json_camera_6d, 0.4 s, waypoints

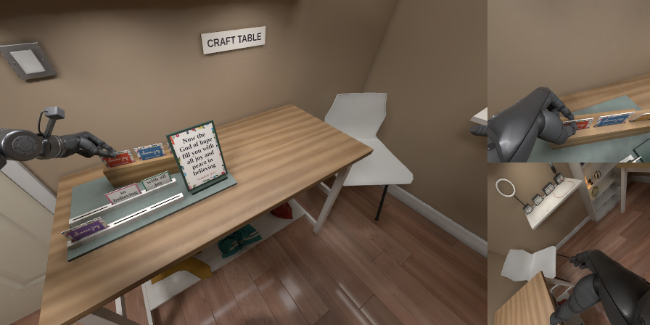R 398 -22 289, -5 -24 97, 90 41 15, 96, tips 15 -12 123, 21 106 124, 4 106 125, -13 107 122, -28 104 102. L -427 -31 626, 56 40 72, 47 57 -68, 1, tips 15 -34 124, 16 -55 126, 6 -45 63, -10 -42 57, -22 -41 51. Base. Camera 537, -2 -74 -67
{"right": {"position": [0.398, -0.022, 0.289], "rotation": [0.429, -0.882, -0.194, 0.902, 0.405, 0.150], "gripper": 0.096, "thumb": [0.015, -0.012, 0.123], "index": [0.021, 0.106, 0.124], "middle": [0.004, 0.106, 0.125], "ring": [-0.013, 0.107, 0.122], "little": [-0.028, 0.104, 0.102]}, "left": {"position": [-0.427, -0.031, 0.626], "rotation": [0.679, -0.722, -0.134, 0.469, 0.567, -0.677], "gripper": 0.001, "thumb": [0.015, -0.034, 0.124], "index": [0.016, -0.055, 0.126], "middle": [0.006, -0.045, 0.063], "ring": [-0.010, -0.042, 0.057], "little": [-0.022, -0.041, 0.051]}, "base": [0.000, 0.000, 0.000]}

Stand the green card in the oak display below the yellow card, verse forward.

{"right": {"position": [0.398, -0.022, 0.288], "rotation": [0.430, -0.882, -0.194, 0.901, 0.406, 0.150], "gripper": 0.096, "thumb": [0.015, -0.012, 0.123], "index": [0.021, 0.106, 0.124], "middle": [0.004, 0.106, 0.125], "ring": [-0.013, 0.107, 0.122], "little": [-0.028, 0.104, 0.102]}, "left": {"position": [-0.428, -0.047, 0.611], "rotation": [0.702, -0.697, -0.145, 0.439, 0.584, -0.683], "gripper": 0.011, "thumb": [0.015, -0.029, 0.124], "index": [0.016, -0.065, 0.125], "middle": [0.006, -0.044, 0.072], "ring": [-0.010, -0.040, 0.063], "little": [-0.021, -0.039, 0.057]}, "base": [0.000, 0.000, -0.001]}
